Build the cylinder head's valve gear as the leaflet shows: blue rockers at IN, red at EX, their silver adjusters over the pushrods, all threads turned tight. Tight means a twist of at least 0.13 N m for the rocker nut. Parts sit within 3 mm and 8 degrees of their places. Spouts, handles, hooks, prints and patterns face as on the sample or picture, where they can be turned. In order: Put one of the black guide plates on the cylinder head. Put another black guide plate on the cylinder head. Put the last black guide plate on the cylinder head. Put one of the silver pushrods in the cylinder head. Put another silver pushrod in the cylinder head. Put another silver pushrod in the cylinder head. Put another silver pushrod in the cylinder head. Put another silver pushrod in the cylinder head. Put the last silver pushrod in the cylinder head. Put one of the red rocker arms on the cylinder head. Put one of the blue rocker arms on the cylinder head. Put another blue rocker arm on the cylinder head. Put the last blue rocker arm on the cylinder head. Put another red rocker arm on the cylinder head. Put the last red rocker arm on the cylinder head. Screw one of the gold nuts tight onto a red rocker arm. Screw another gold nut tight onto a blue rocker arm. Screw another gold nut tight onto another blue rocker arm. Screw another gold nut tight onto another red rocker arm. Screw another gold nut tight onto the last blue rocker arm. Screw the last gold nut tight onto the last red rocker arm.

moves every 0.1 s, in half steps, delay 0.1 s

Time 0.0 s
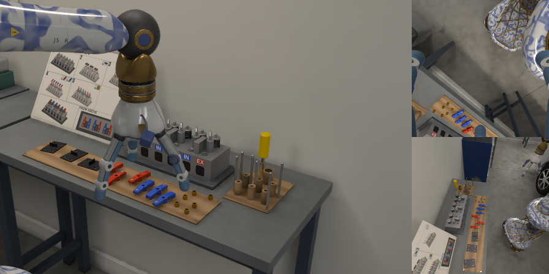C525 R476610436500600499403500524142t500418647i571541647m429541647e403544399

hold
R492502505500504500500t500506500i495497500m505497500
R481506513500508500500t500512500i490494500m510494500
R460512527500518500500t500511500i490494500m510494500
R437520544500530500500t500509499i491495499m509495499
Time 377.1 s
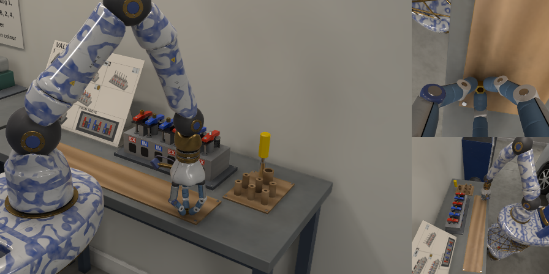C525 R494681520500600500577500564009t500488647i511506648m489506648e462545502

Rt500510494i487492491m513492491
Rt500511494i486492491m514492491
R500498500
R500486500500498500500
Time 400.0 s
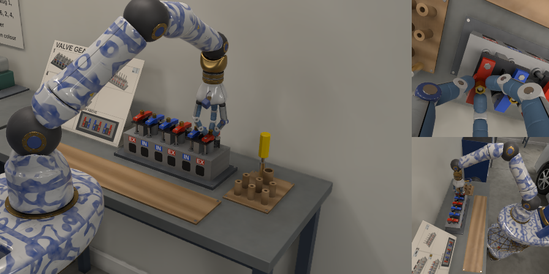C525 R509649576500600500413500549017t500483647i514508646m486508647e472557511

R500500500500424500500
R500500498500458500500
hold
hold
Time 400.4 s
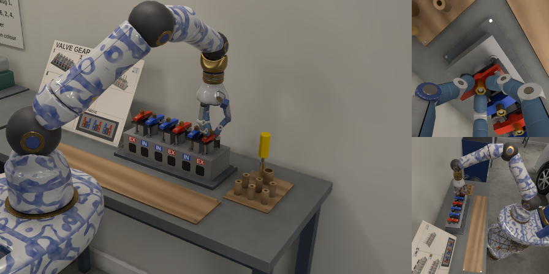C525 R510649576500600499401500515017t500483647i514508646m486508647e474558510

Rt500504500i498499500m503498500
R500500500500506500500t500506500i496498500m505497500
R500500500500532500500t500506499i496498500
R500500500500564500500t500506499i496498500m505497499
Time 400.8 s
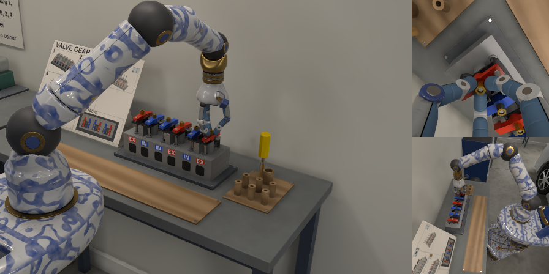C525 R510649576500600499403500526010t500487647i512507647m489507647e473558510

R500500500500590500500t500502499i499500500m502499499
R500500500500606500500t500506497i493497496m507495496
R498500500500612500500t500511494i487493492m513491492e483488515
R498500500500614500500t500514492i483491489m517489488
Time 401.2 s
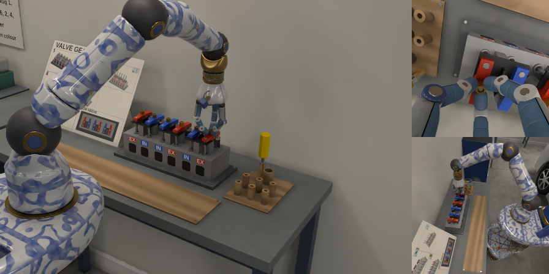C525 R510649576500600499448500586008t500488647i511506646m490506647e469555514

R500500500500614500500m517489489
R500500500500614500500t500513493m516489489
R498500500500614500500
R498500500500614500500m515489490
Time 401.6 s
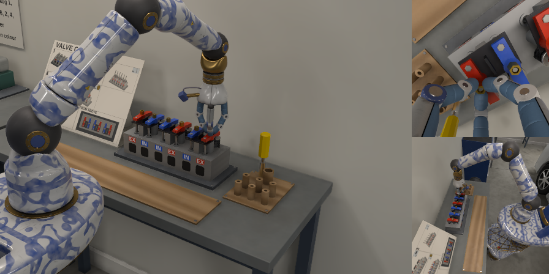C525 R510650576500600499532501595006t500489646i510506646m491506646e464553518

R500500500500614500500
R500500500500612500500
R500500500500612500500
R500500502500612500500e485498515
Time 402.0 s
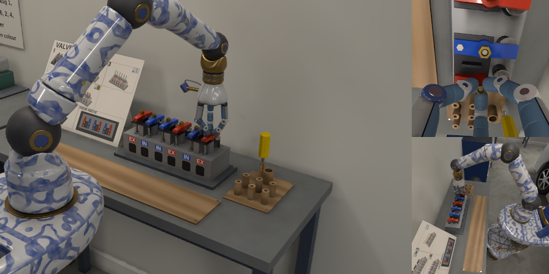C525 R510650576500600499593500536006t500489646i511506646m491506646e460551523

R500500502500614500500
R500500500500614500500
R500500500500600500500
R500500500500590500500
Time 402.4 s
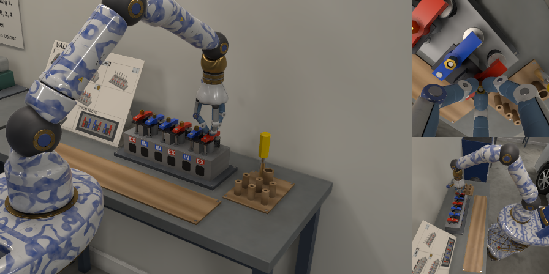C525 R510650576500600499589500455006t500489646i511505646m491506646e456551526

R500500500500574498500
R500500500500558498500m514488490
R500500500500548500500t500511494i486494492m511489492
R500500500500544500500t500509496i488496494m508489494
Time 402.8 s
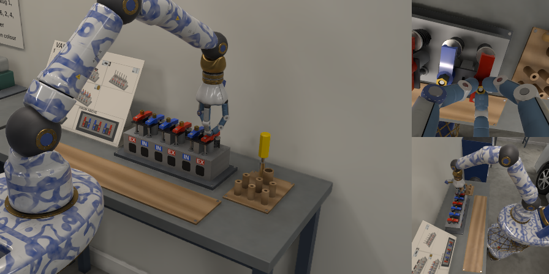C525 R510650576500600499558499419007t500489646i511505646m491506646e454551529

R500498500502538500500m509490494
R500500500502532500500t500510495
R500500500500526500500
R500500500500524500500m510490493
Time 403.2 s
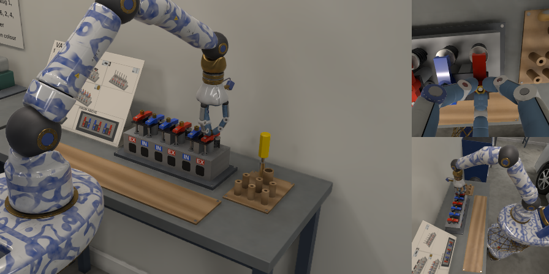C525 R510650576500600500536500407007t500488647i511505646m491506646e452551530

R500500500500522500500t500512494i486494492m511489492
R500500500500518500500t500513493i484493491m513488491
R500500500500516500500t500514493i483493490m513487490
R500500500500514500500
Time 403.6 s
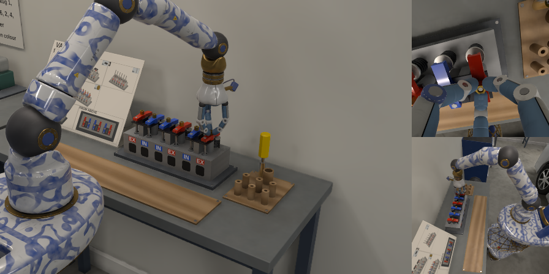C525 R510650576500600500521500402007t500489647i511505646m491506646e452551531

Ri483494490
hold
hold
R502500500500508498500t500521487i474488481m522482481
R502500500500514498500t500530479i464483468m532476468
